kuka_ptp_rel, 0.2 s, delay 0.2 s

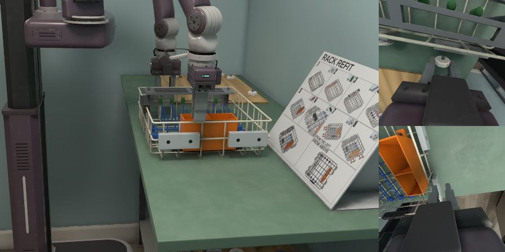R joints 53 33 46 62 1 40 -53, 331 -539 131, -1 3 -100, 0 -100 -3, 20. L joints -46 44 32 92 -2 12 -42, 314 -76 60, 0 0 -100, -100 -1 0, 34. Torso joints 877. Base. Camera 93 -1619 459, 19 93 -31, 98 -18 4

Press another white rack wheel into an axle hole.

R: PTP_REL {A1 0.04, A2 0.73, A3 -0.19, A4 -0.47, A5 -0.07, A6 0.13, A7 0.07}
L: PTP_REL {A1 -0.03, A2 0.06, A3 -0.04, A4 -0.07, A5 -0.03, A6 0.07, A7 0.05}
L: GRIP(0.0)
